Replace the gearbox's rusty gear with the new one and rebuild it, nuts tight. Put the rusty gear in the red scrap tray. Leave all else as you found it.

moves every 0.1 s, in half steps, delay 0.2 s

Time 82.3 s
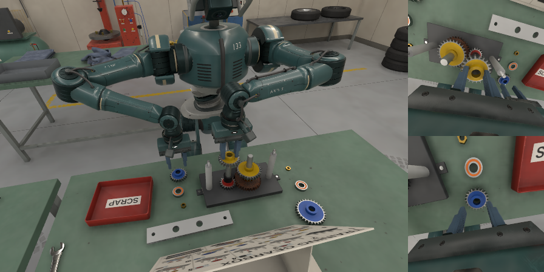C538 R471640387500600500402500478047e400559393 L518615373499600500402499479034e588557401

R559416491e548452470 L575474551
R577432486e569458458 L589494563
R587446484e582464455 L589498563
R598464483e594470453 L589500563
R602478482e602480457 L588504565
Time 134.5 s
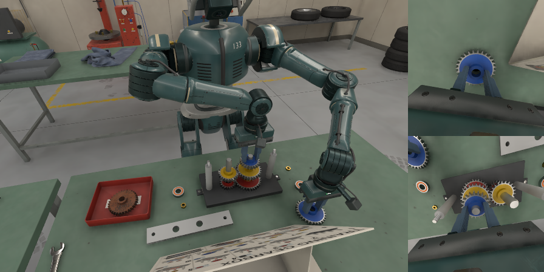C538 R535628377500600500402500478034e462553374 L583655347500600500402500479034e610580413

hold
hold
R500502502500500500513
hold
R500502500
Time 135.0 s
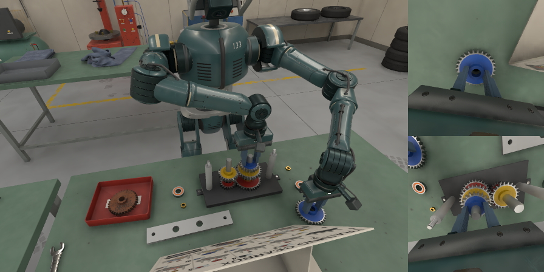C538 R535631377500600500402500478034e463555374 L583655347500600500402500479034e610580413

hold
L500494500
L500482500e502486498
L498456500e508470500
L496424499
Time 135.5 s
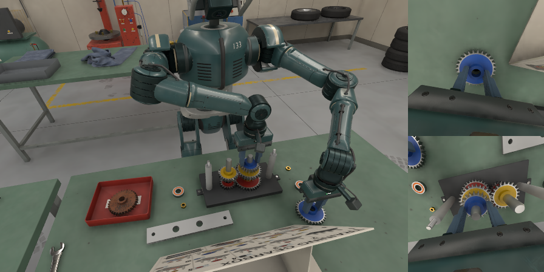C538 R535631377500600500402500478047e463555374 L583655347500600500402500479034e610580413

R500492502 L494400501
R500480500 L487388503
R498460500 L473390510500500500500
R498436500e492460507 L462394516e504448499
R480430498500500500508 L448404521e495448497
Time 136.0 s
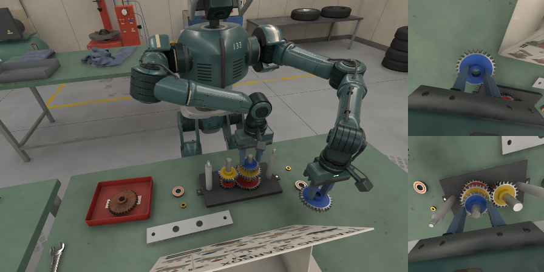C538 R535627377500600500402500478047e462553374 L580631348500600500402500479034e613568414

R448440493 L435416527
R419464488 L421434534
R403482487 L408444537
R396496487 L403462540
R395500485 L401476542
